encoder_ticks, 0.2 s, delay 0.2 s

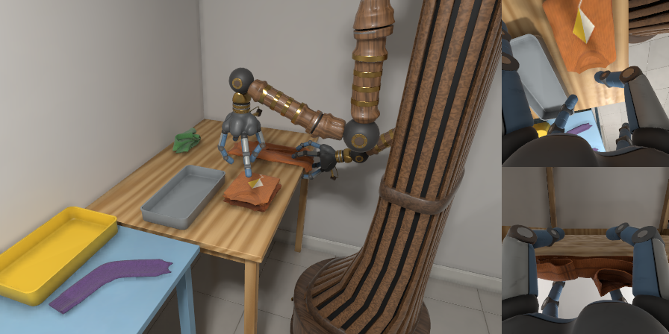R joints -18 -26 3 75 -11 24 -35, 456 -137 787, 90 32 -30, -3 74 67, 110, tips 0 -65 179, 64 0 179, 0 64 179, -64 0 179. L joints 30 -11 -11 124 -2 -114 30, 419 343 993, 0 0 -100, -65 -76 0, 54, tips 0 37 179, 146 0 157, 0 -37 178, -142 0 161. Torso joints 619. Base. Camera -337 1236 1580, 55 -69 -47, -78 -63 2
1847,1749,2083,2899,1919,2325,1652,110,0,-65,179,64,0,179,0,64,179,-64,0,179,2385,1925,1922,3460,2022,754,2391,54,0,37,179,146,0,157,0,-37,178,-142,0,161,619,0,0,2048

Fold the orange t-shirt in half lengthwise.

1851,1761,2081,2871,1919,2340,1648,110,0,-65,179,65,0,179,0,65,179,-65,0,179,2385,1925,1922,3460,2022,754,2391,55,0,38,178,146,0,158,0,-37,179,-147,0,157,619,0,0,2048
